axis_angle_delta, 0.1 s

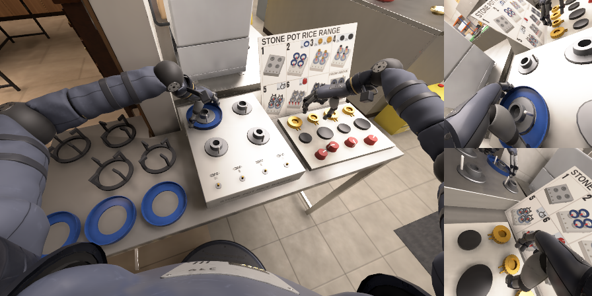R 654 -313 56, 0 0 -100, 45 89 0, 60, tips 15 10 124, 24 85 126, 6 85 125, -10 40 66, -21 39 60. L 578 111 80, -3 2 -100, -85 53 3, 96, tips 14 25 117, 21 -116 118, 4 -116 119, -12 -110 121, -28 -105 102. Base. Camera 119 7 526, 58 5 -81, 9 -100 0

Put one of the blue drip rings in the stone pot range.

right position: 0.2 0.0 -0.2; rotation: 0.03 1.00 0.01 0.2; gripper: 6.0; index: 0.0 0.0 0.0; middle: 0.0 0.0 0.0; ring: 0.0 0.0 0.0; little: 0.1 0.0 0.1
left position: -0.2 0.1 -1.4; rotation: 0.36 0.93 0.00 2.7; thumb: 0.1 -1.8 0.6; index: 0.0 1.5 0.6; middle: 0.0 0.9 0.4; ring: 0.0 0.6 0.1; little: 0.0 0.0 -0.1
